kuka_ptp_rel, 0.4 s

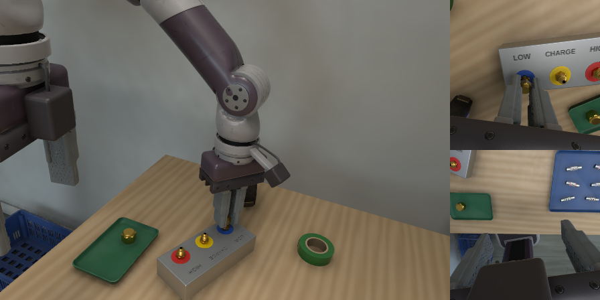R joints -5 24 27 102 0 28 5, 427 -156 224, 0 0 -100, 0 -100 0, 94. L joints -12 84 5 42 1 50 140, 595 72 64, -1 -1 -100, -79 -62 1, 14. Torso joints 829. Camera 629 -383 434, -10 88 -47, 98 16 10

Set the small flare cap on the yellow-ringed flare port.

R: PTP_REL {A1 0.01, A2 -0.05, A3 0.02, A4 0.05, A5 0.01, A6 -0.03, A7 -0.02}
L: PTP_REL {A1 -0.03, A2 -0.57, A3 0.33, A4 0.39, A5 0.04, A6 -0.27, A7 24.05}
L: GRIP(0.4)
